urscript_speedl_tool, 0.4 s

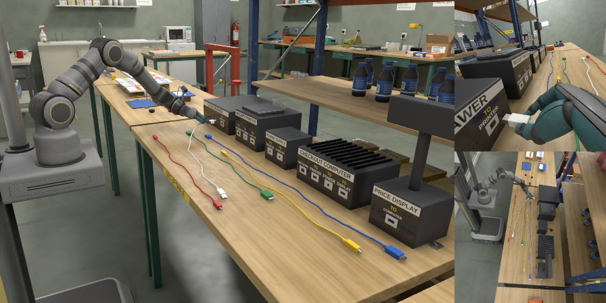R -80 391 1389, 77 58 27, 36 -4 -93, 5, tips 14 27 104, 14 50 105, 6 38 53. Base. Camera 444, 0 35 94, 100 0 0

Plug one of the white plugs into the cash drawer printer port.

speedl(in_tool([-0.004, -0.005, 0.026, 0.00, 0.00, 0.02]), a=5)
rq_move(255)
set_thumb([0.000, -0.009, 0.003])
set_index([-0.002, 0.010, 0.004])
set_middle([0.000, 0.000, 0.000])
set_base([0.000, 0.000, 0.000])
